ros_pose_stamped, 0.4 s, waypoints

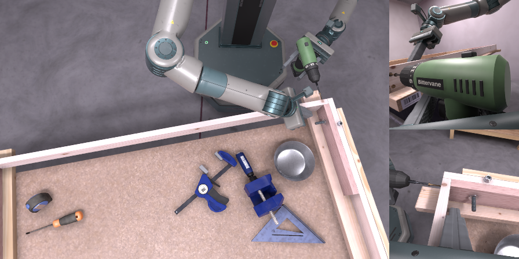R 557 154 62, -14 66 -74, 98 21 1, 0. L 375 122 35, 74 -68 2, -68 -74 -1, 61. Camera 909 -225 1050, -28 -2 -96, -3 100 -1
right_pose: {position: {x: 0.5571, y: 0.1539, z: 0.0618}, orientation: {x: -0.584, y: -0.727, z: -0.228, w: 0.279}}
right_gripper: {position: 0.0000}
left_pose: {position: {x: 0.3749, y: 0.1216, z: 0.0346}, orientation: {x: 0.650, y: -0.256, z: 0.668, w: 0.256}}
left_gripper: {position: 0.0612}

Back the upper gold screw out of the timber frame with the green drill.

right_pose: {position: {x: 0.5518, y: 0.1525, z: 0.0607}, orientation: {x: -0.588, y: -0.725, z: -0.226, w: 0.278}}
right_gripper: {position: 0.0050}
left_pose: {position: {x: 0.3786, y: 0.1264, z: 0.0339}, orientation: {x: 0.653, y: -0.268, z: 0.655, w: 0.269}}
left_gripper: {position: 0.0646}
